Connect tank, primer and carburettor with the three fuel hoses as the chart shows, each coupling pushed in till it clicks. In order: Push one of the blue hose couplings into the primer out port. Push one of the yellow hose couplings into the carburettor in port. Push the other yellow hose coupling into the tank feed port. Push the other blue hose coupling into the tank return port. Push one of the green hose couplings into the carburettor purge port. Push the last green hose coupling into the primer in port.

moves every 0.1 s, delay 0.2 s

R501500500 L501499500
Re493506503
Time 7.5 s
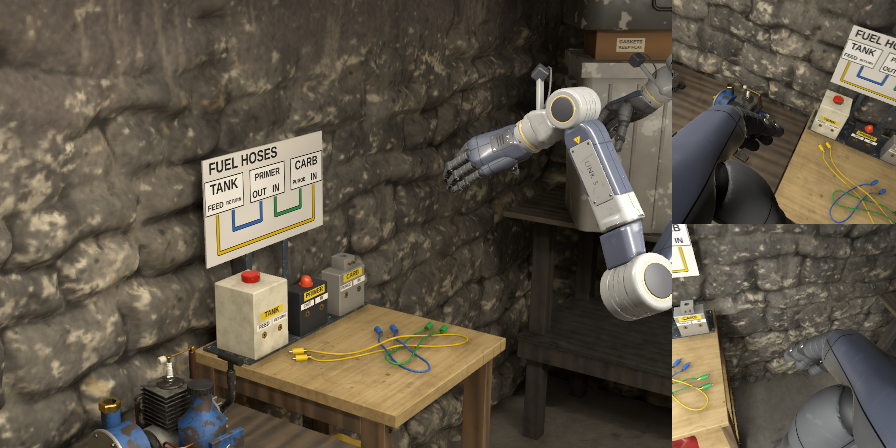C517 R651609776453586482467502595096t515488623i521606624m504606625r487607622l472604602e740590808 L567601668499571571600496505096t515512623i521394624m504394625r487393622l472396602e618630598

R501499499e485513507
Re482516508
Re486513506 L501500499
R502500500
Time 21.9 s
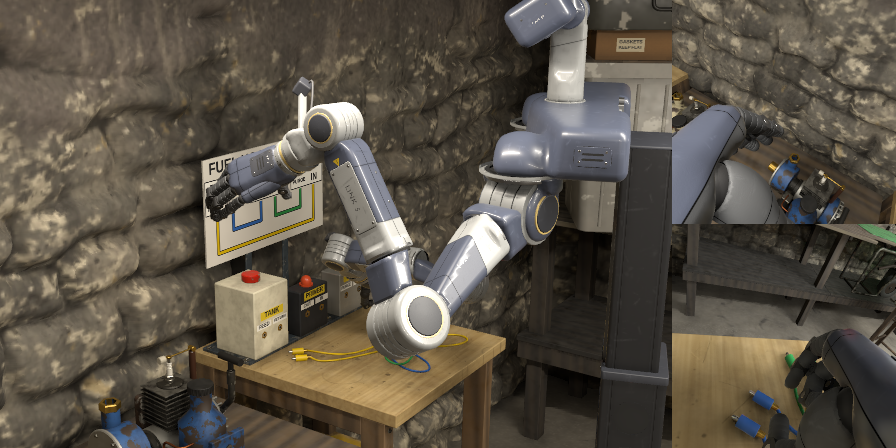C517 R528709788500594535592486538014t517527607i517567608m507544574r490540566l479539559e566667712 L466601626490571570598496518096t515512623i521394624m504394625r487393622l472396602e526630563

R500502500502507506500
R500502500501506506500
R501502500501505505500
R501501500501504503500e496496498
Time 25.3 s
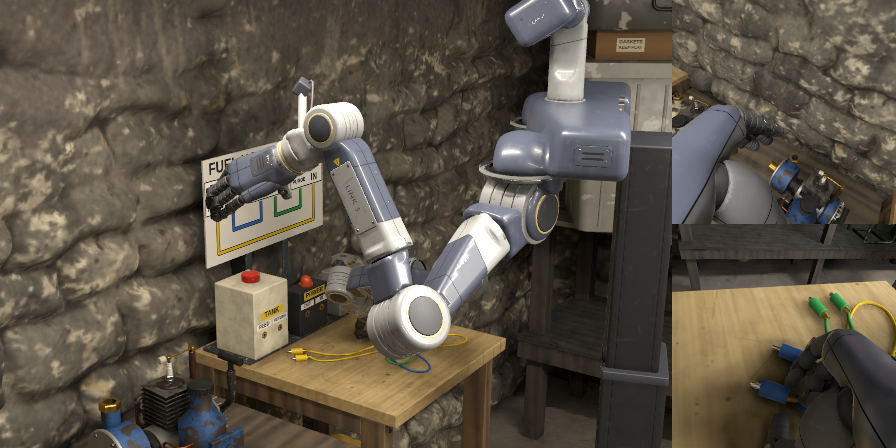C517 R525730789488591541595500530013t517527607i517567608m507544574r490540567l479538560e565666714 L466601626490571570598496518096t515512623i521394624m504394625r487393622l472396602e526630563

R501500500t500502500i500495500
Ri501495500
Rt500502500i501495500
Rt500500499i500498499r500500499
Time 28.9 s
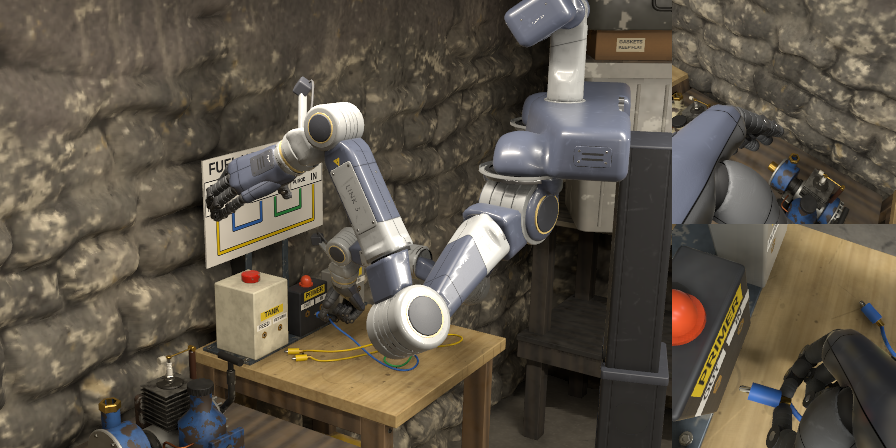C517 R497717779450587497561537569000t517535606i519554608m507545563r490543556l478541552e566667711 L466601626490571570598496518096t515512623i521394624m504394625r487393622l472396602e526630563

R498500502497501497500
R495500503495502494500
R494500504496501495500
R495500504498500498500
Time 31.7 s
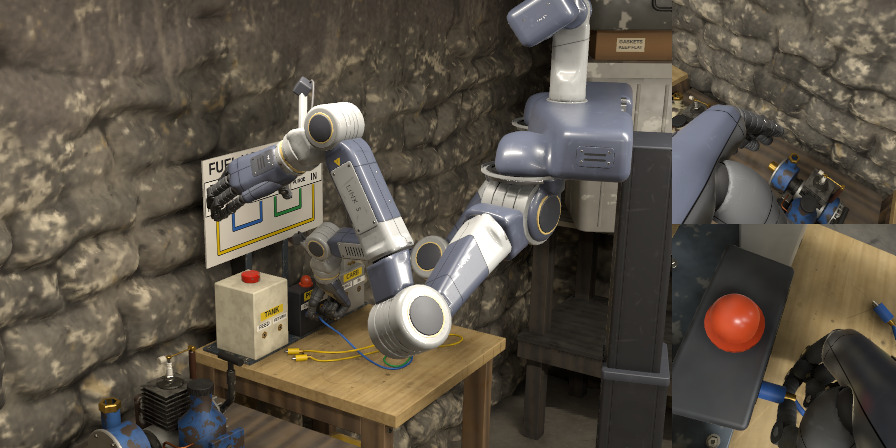C517 R489718782457590493566537565000t516540604i519554607m506545563r490543557l478541551e554659718 L467601626490570570598496518096t515512623i521394624m504394625r487393622l472396602e526630563

R495495503
R498497502
R501499500
R503500499
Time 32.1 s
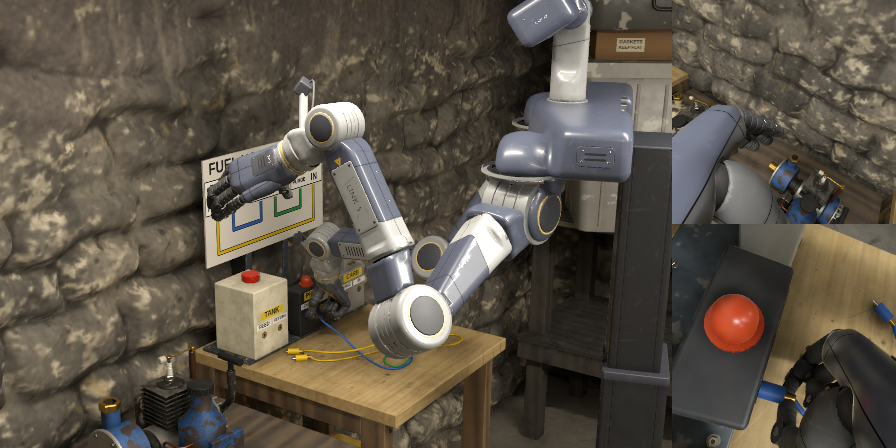C517 R490718782456590493566537566000t516540604i519554607m506545563r490543557l478541551e555659717 L467600626490570570598496518096t515512623i521394624m504394625r487393622l472396602e526630563

hold
R503497501500500500500t503515492i504482487r499500499l500501499
hold
Rt503516491i504483488
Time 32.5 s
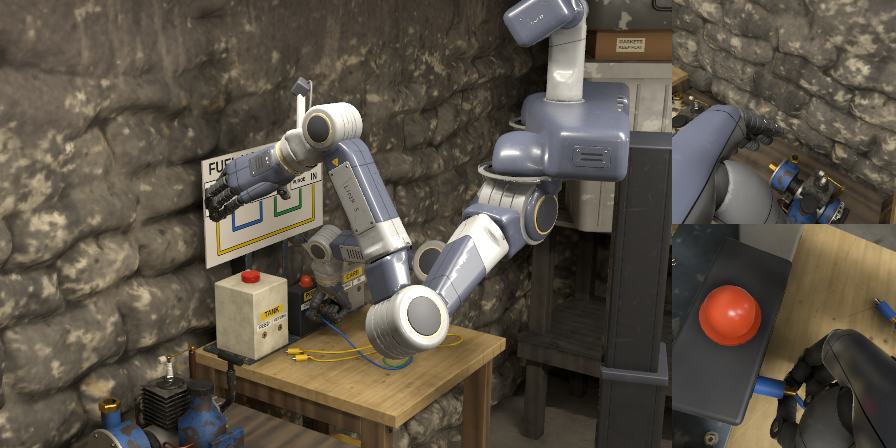C517 R490719781456590493565537566000t518543602i520550606m506545563r490543557l478541551e556661716 L466601626490571570598496518096t515512623i521394624m504394625r487393622l472396602e526630563

Ri504483487
R500501501t502510494i502490491m500500502r500499502l501499502
R499503501t501497500i500505498m500499504r500499504l501499503
Rt500488502i498515500m500499509r501498508l501498507
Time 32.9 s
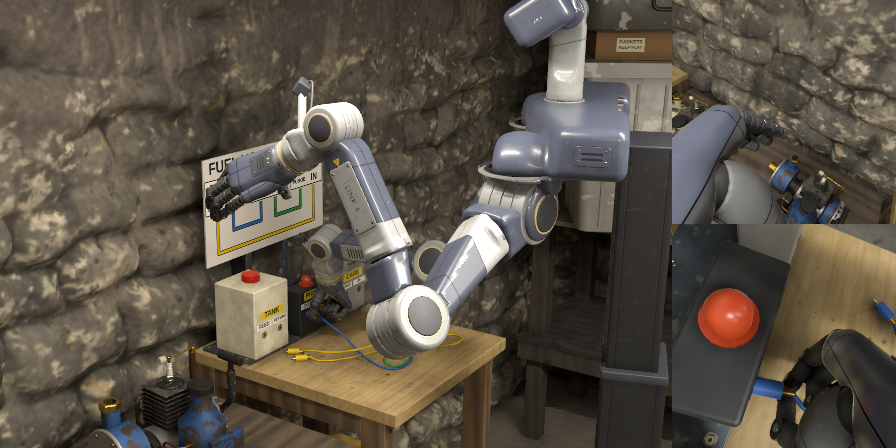C517 R490719781456590493565537566000t517542604i519550607m506545563r489543556l478542551e556661716 L466601626490570570598496518096t515512623i521394624m504394625r487393622l472396602e526630563

Rt500484504i498515501m500500506r500499505l500499504
Rt500487504i498511501m500500504
Rt500494501m500500502r500500502l500500502
Rt500499499m500500503
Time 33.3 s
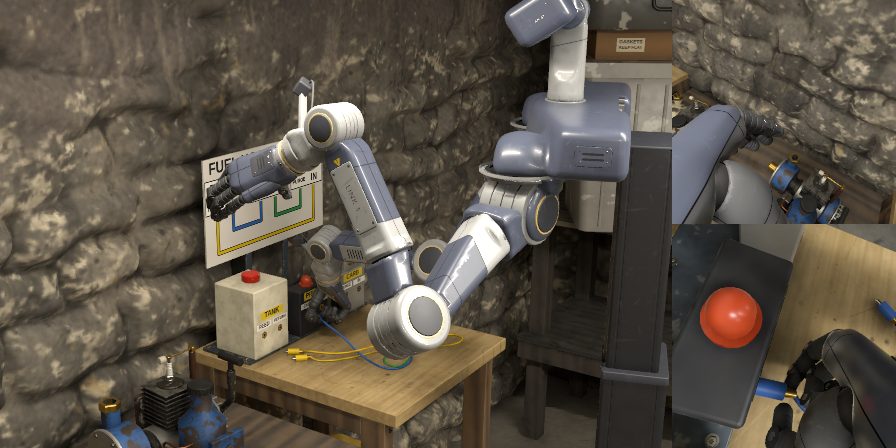C517 R490719781456589493565537566006t517532606i518563607m506544570r490541563l479540557e556660717 L466601626490570570598496518096t515512623i521394624m504394625r487393622l472396602e526630563

Rt500500499m500500503r500500502
Rm500500503r500500502
Rl500499501
R501499501r500499501
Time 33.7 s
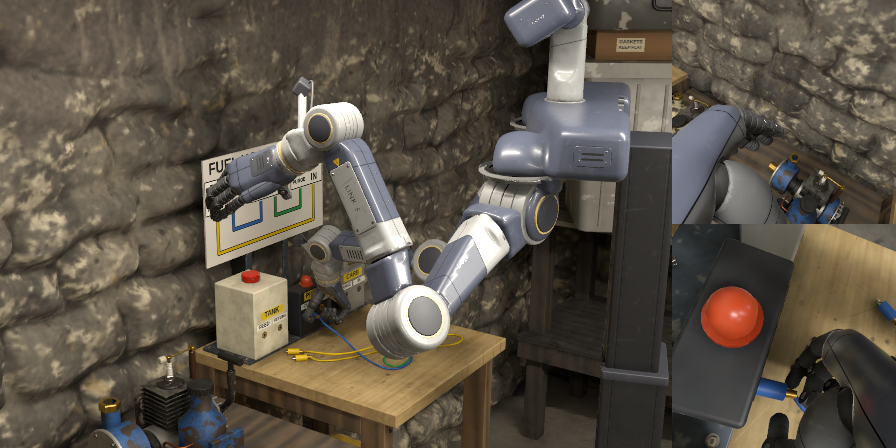C517 R490719781456590493565537566013t517527606i517567607m506543573r490541565l478540558e556660717 L466601626490571570598496518096t515512623i521394624m504394625r487393622l472396602e526630563

R501497502501499501500l501499501
R500496503502498503500
R499496504503498504500
R499496505503498503500m500500499
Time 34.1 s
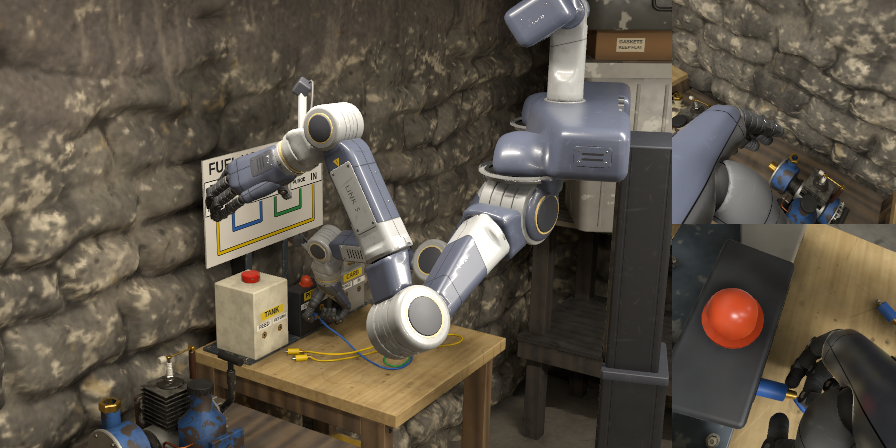C517 R489719782456589493565537567013t518527606i517567608m506543575r490540566l478539560e556660717 L466601626490571570598496518096t515512623i521394624m504394625r487393622l472396602e526630563

R499497504502498503500
R499498504502498503500
hold
R501499501
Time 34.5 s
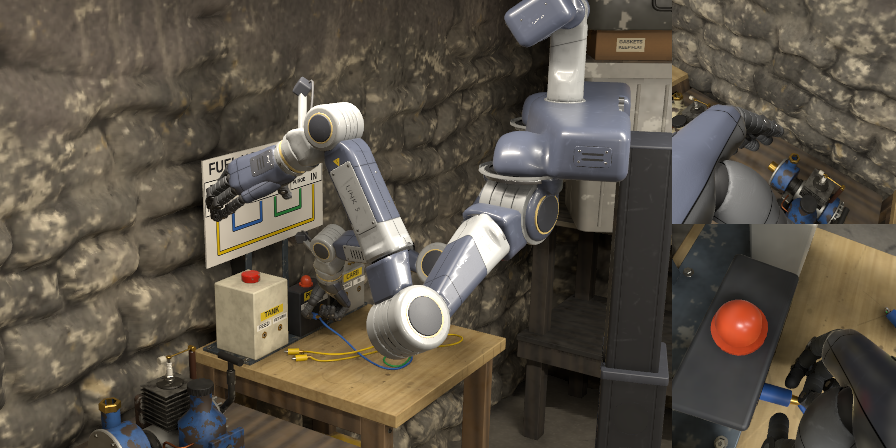C517 R488717783451587495561537570013t518527606i517567608m506543574r490540566l479539560e558662716 L466601626490571570598496518096t515512623i521394624m504394625r487393622l472396602e526630563

hold
hold
Rt500504500i500496500
Rt500505500i501495500
hold
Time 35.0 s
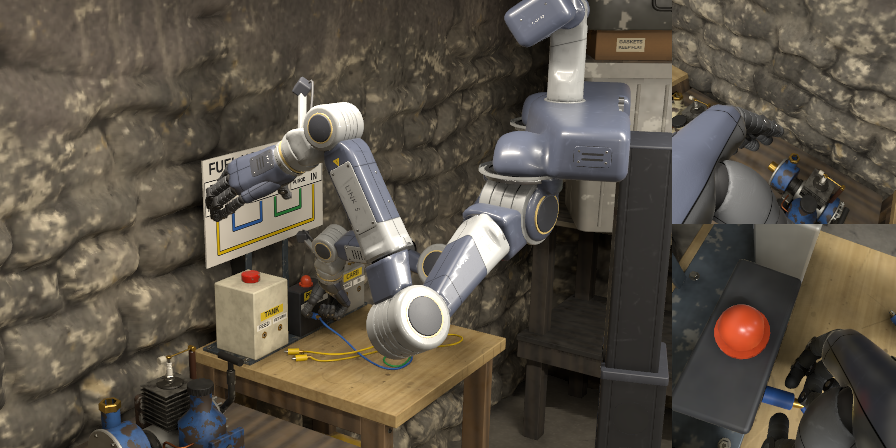C517 R488717784450587496559537571013t518527606i517567607m506543574r490540566l479539560e558662716 L466601626490571570598496518096t515512623i521394624m504394625r487393622l472396602e526630563

Ri501495500
Rt500501500i500495500
Rt500501500i500495500
Rt500503500i500501500
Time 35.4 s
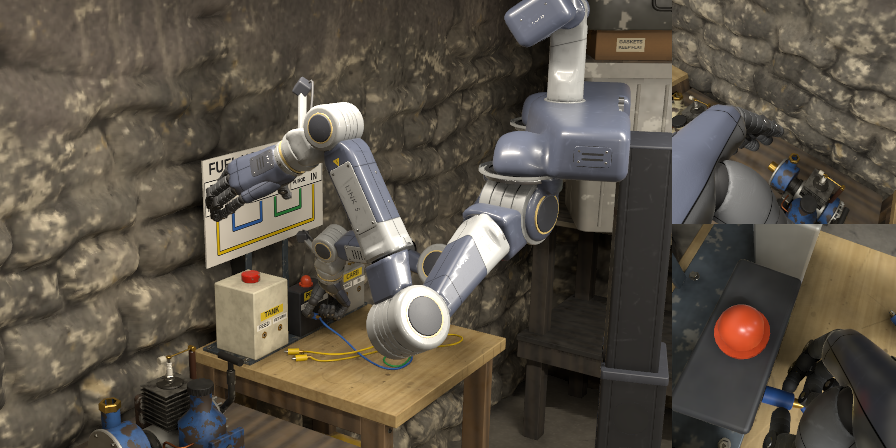C517 R488717784451587496559537571005t518532606i518561608m506543574r490540566l479539560e558662716 L466601626490571570598496518096t515512623i521394624m504394625r487393622l472396602e526630563

Rt500499500i500499500
Rt501507496i502492495m500500499r500500498l500501499
Rt502514492i503484491m500500497r500500497l500500497
Rt502520488i504481487m500500497r500500497
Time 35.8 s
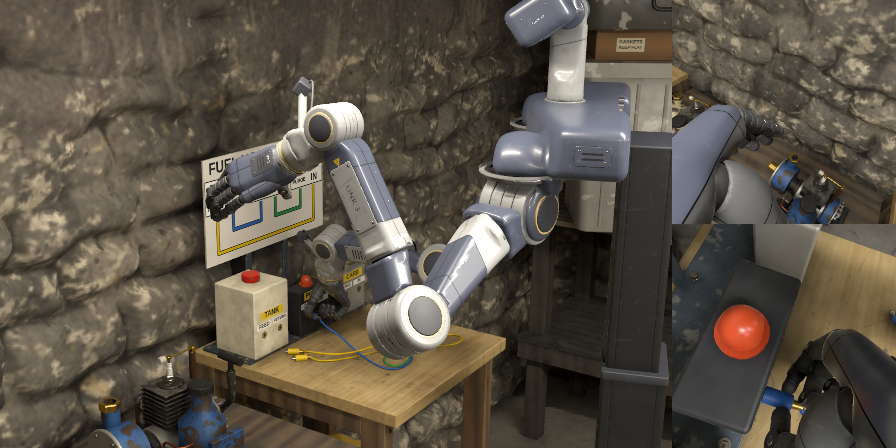C517 R488717784450587496559537571004t518532607i518560608m506543574r490540566l479539560e558662716 L466601626490571570598496518096t515512623i521394624m504394625r487393622l472396602e526630563

R500499500t502519489i503482488m500500497r500500497l501500497
R499499500t502520488i503481488m500500497r500500497
R497498502i504481488m500500497r500500497l501501498
R494497503m500500497r500500497l500500498
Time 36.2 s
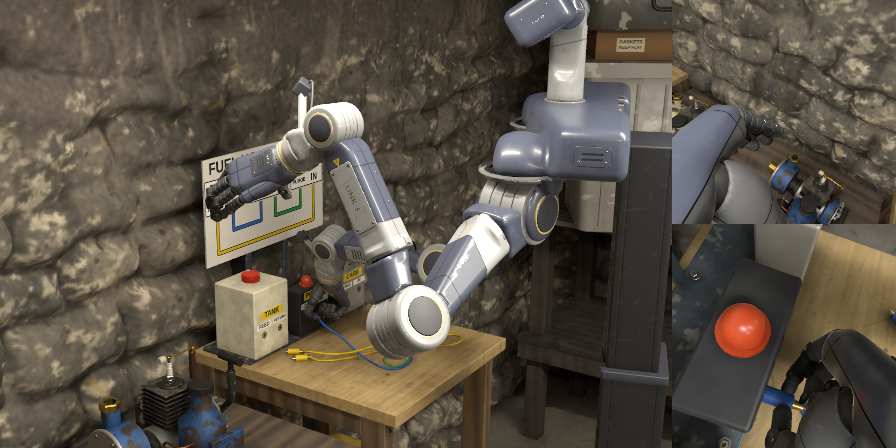C517 R488717784451587496559537571001t518535606i519558607m506543571r490540563l479539557e558662716 L466601626490571570598496518096t515512623i521394624m504394625r487393622l472396602e526630563

R492496504
R491497505t503518489m500500497r500501497l500500498
hold
R492497504
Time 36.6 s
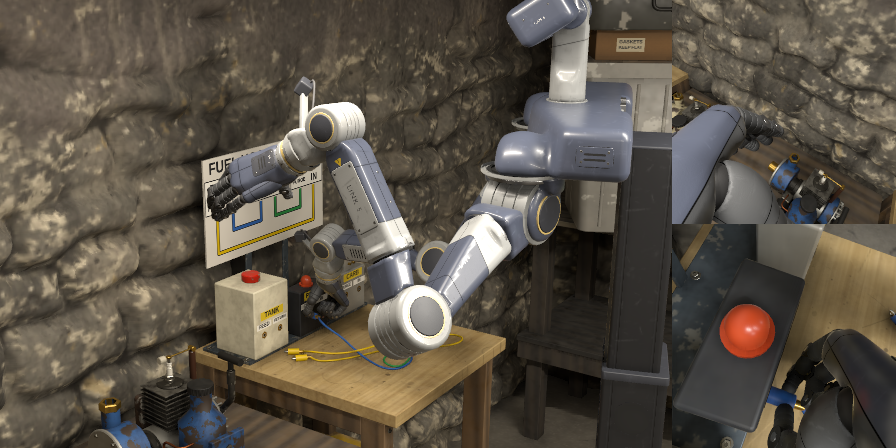C517 R487717784451587496560537571000t516536605i518559608m506543567r490540559l479539554e557661717 L467600626490570570598496518096t515512623i521394624m504394625r487393622l472396602e526630563

Rm500501498r500501499l500501499
hold
hold
R495498502m500501499r499501499l500501499
R499499501
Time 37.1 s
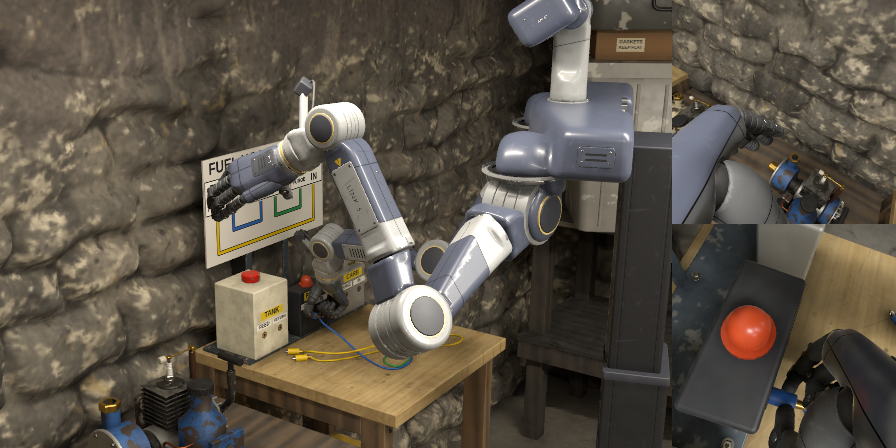C517 R487717784451587496560537571001t516536605i518559608m506544564r490541557l478540552e556661717 L467601626490570570598496518096t515512623i521394624m504394625r487393622l472396602e526630563

R502499499
R504500498
hold
hold
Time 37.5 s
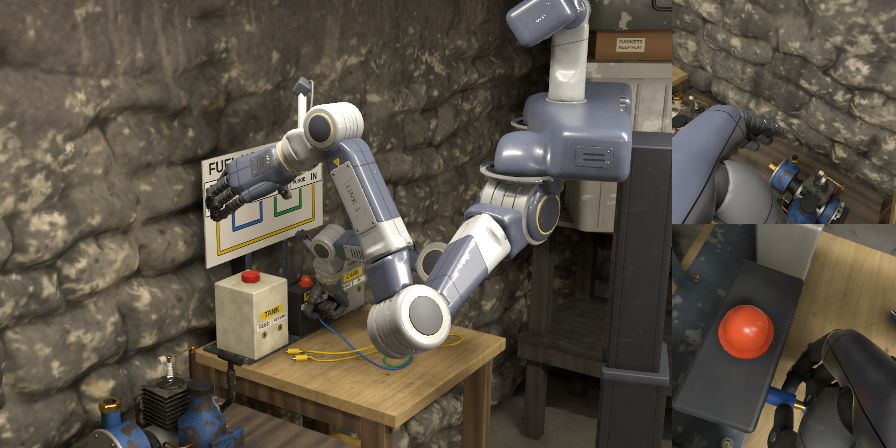C517 R487717784451587496560537571001t516536605i518559608m506545563r490542556l478541551e558662716 L466601626490571570598496518096t515512623i521394624m504394625r487393622l472396602e526630563

Rt502514492i503485491r500501500
R501499500t500505497i501494497
Rt500499500i500501500r500499500
Rt500498500i500502500r500499500
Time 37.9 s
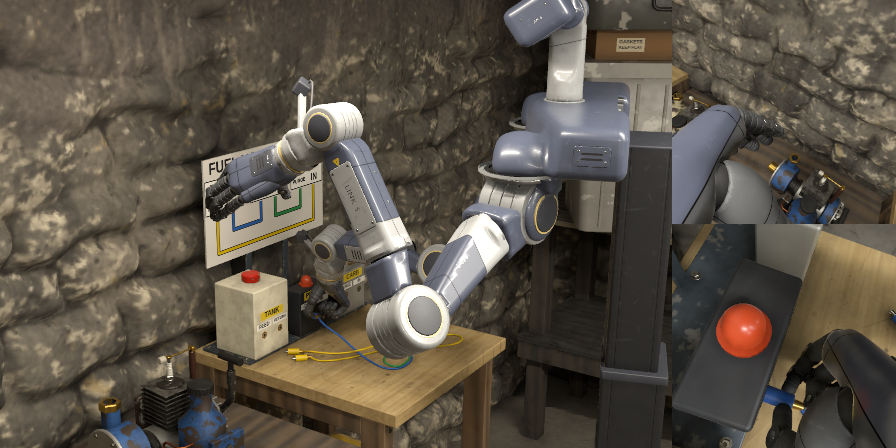C517 R488717784450587496559537571001t518535606i518558608m506545563r490542556l478541551e558662716 L466601627490571570598496518096t515512623i521394624m504394625r487393622l472396602e526630563

Rt500496502i500503500
R501498500t499496501i499503500
R506492497t500494501i499506500m500499505r500500503l500500503
R511485492501499501500t500496500m500498507r500499504l500499503
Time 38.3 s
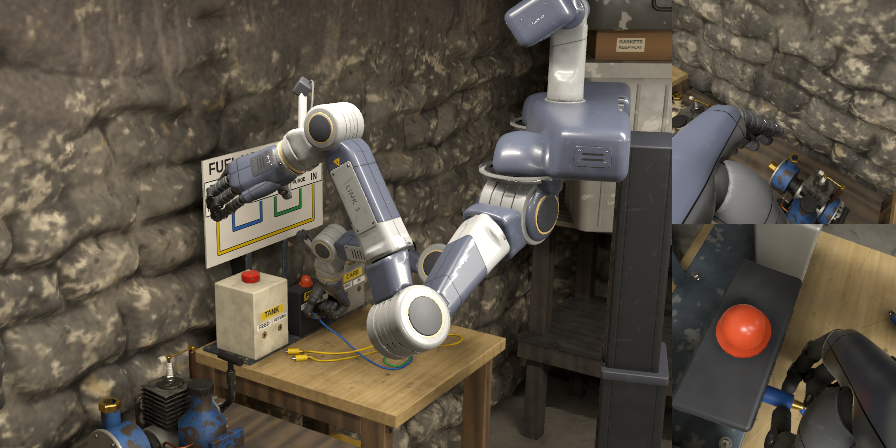C517 R488717784451587496559537571006t518533606i518561608m506545563r490542556l478541551e558662716 L466601626490571570598496518096t515512623i521394624m504394625r487393622l472396602e526630563

R516481485504494501500t500498499m500498508r500499507l501498506
R518480478508488501500m500500506
R512485470512482502500m500500504r500500504l500500503
R504492464513478503500r500500502l500500502
